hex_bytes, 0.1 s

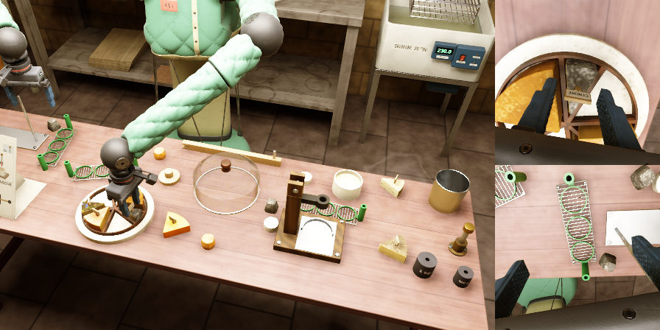R -674 868 1187, 0 100 0, -100 0 6, 110. L -337 1025 889, 0 100 0, -41 0 -91, 44. Base. Camera 1093, 0 69 72, 100 -1 0

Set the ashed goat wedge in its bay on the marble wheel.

8008008008008008000008007FF7B98008008009A5800800800
